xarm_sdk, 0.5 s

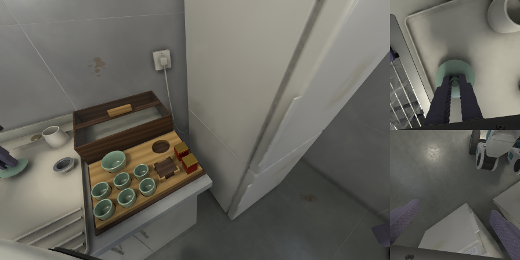R 270 -320 1000, 0 0 -100, 0 100 0, 128. L 278 689 850, 0 0 -100, 59 -81 0, 15. Base. Camera 150 19 1273, 70 17 -69, 23 -97 0
right.set_servo_cartesian([269.9, -319.5, 1000.2, -180.0, 0.0, 179.9])
right.set_gripper_position(850)
left.set_servo_cartesian([277.7, 688.6, 850.2, -180.0, -0.3, 35.9])
left.set_gripper_position(98)
base.move(0.0, 0.0, 0.0)

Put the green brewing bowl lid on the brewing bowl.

right.set_servo_cartesian([269.9, -319.7, 1000.1, -180.0, 0.1, 179.9])
left.set_servo_cartesian([298.9, 613.9, 905.2, -180.1, -0.5, 34.7])
left.set_gripper_position(0)
base.move(-0.1, -0.1, 0.0)
